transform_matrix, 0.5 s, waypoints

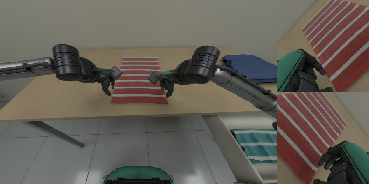R 467 -124 887, 0 -10 -100, 98 18 -2, 29, tips 15 25 124, 21 69 126, 4 69 125, -12 69 122, -28 71 109. L 476 126 889, 0 0 -100, -98 17 0, 16, tips 15 -25 124, 15 -69 125, 6 -44 75, -10 -40 66, -22 -39 59. Base. Head 0 35. Camera 188 0 1198, 66 0 -75, 0 -100 0
right matrix: -0.182 0.983 0.001 0.467 0.979 0.181 -0.096 -0.124 -0.095 -0.017 -0.995 0.887; gripper: 0.029; thumb: 0.015 0.025 0.124; index: 0.021 0.069 0.126; middle: 0.004 0.069 0.125; ring: -0.012 0.069 0.122; little: -0.028 0.071 0.109
left matrix: -0.174 -0.985 0.002 0.476 -0.985 0.174 0.000 0.126 0.000 -0.002 -1.000 0.889; gripper: 0.016; thumb: 0.015 -0.025 0.124; index: 0.015 -0.069 0.125; middle: 0.006 -0.044 0.075; ring: -0.010 -0.040 0.066; little: -0.022 -0.039 0.059
base: 0.000 0.000 0.000
head: 0.000 0.612

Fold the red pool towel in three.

right matrix: -0.091 0.996 0.019 0.480 0.996 0.091 0.012 -0.125 0.010 0.020 -1.000 0.818; thumb: 0.015 0.024 0.124; index: 0.021 0.069 0.125; ring: -0.012 0.070 0.122; little: -0.028 0.072 0.109
left matrix: -0.118 -0.993 0.028 0.486 -0.993 0.119 0.002 0.114 -0.005 -0.028 -1.000 0.820; thumb: 0.016 -0.025 0.125; index: 0.015 -0.068 0.125; ring: -0.010 -0.040 0.065; little: -0.021 -0.040 0.059
